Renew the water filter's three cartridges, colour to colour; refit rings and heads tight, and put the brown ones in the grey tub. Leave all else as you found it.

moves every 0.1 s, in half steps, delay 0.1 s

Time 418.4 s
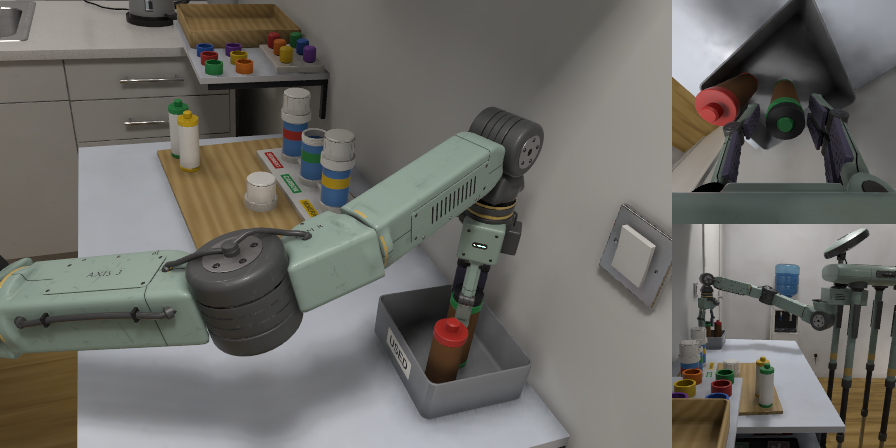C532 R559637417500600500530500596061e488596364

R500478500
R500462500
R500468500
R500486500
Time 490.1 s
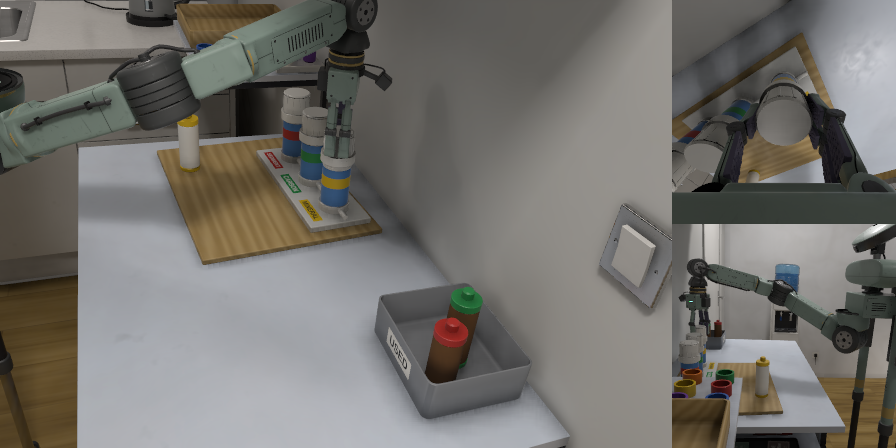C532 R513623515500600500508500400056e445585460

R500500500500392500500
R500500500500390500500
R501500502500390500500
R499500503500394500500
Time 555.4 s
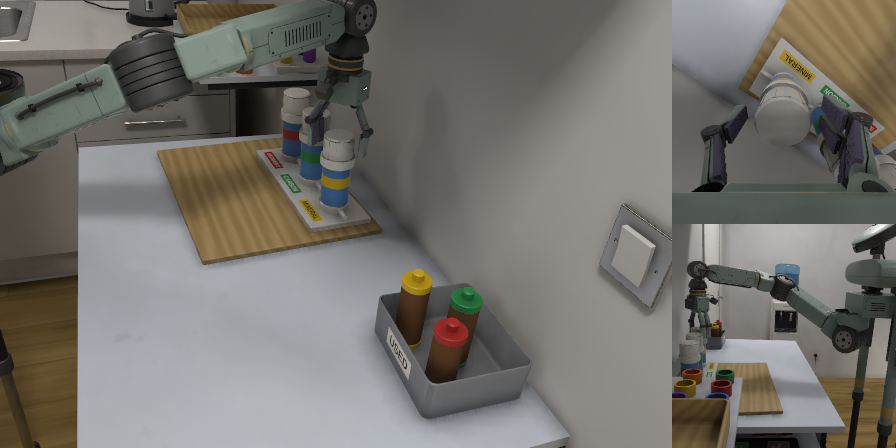C532 R513625515500600500413500550090e442578461

R497444499500496500500
R493432499500490500500
R477434497500482500500
R456444493500472500500e478478479
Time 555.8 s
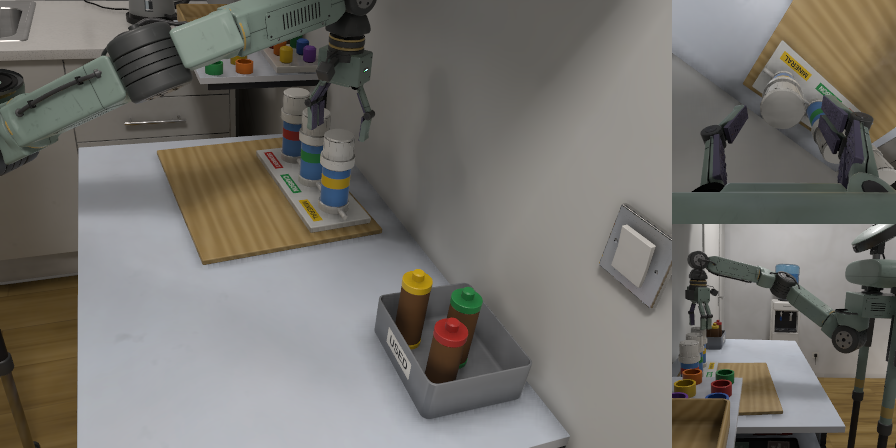C532 R512613515500600500411500545090e440573463

R435460486500468500500e475486452
R425478482500466500500e471490438
R428494483499468503500e474500439
R442506486499474503500e489518450
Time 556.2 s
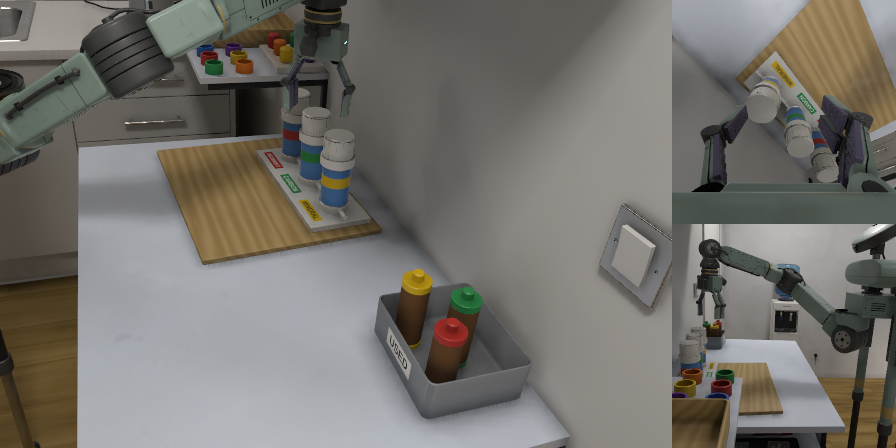C532 R498605512501600500403501523090e434571451

R461510491501482502500e499524463
hold
hold
hold
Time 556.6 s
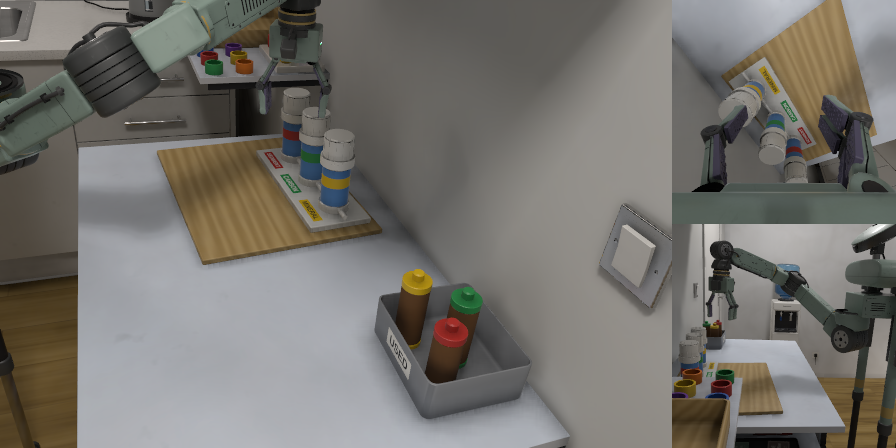C532 R491606510501600500401501512090e434574446

R500502500
hold
hold
hold
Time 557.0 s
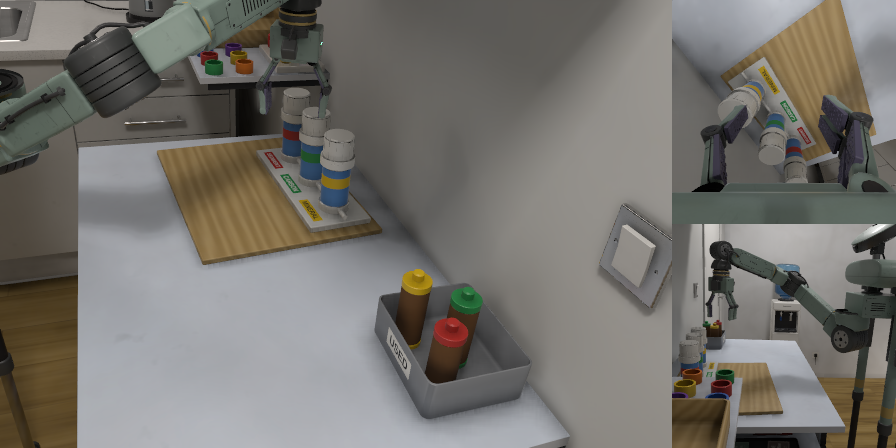C532 R491607510500600500401500512090e434574446

hold
hold
hold
hold
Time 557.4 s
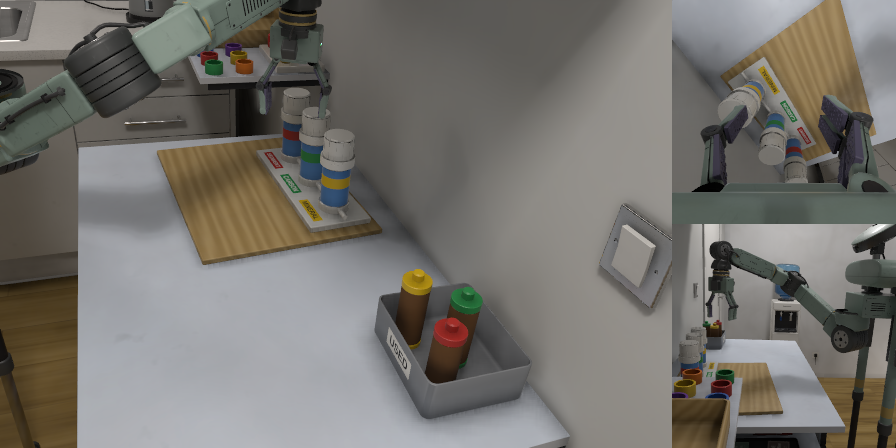C532 R491607510500600500401500512090e434574446

done
